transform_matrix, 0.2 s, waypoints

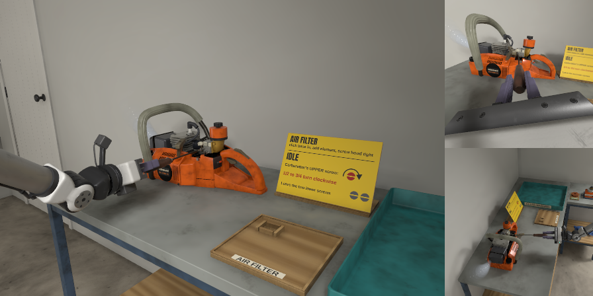R 760 -50 135, 85 53 -5, 51 -80 32, 24. Base. Camera 554 -807 364, 47 85 -24, 87 -49 -4
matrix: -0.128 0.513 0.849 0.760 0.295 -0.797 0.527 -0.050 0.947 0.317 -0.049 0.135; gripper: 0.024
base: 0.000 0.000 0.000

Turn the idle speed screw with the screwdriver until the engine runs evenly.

matrix: -0.129 0.513 0.849 0.761 0.294 -0.797 0.527 -0.050 0.947 0.318 -0.048 0.135; gripper: 0.012
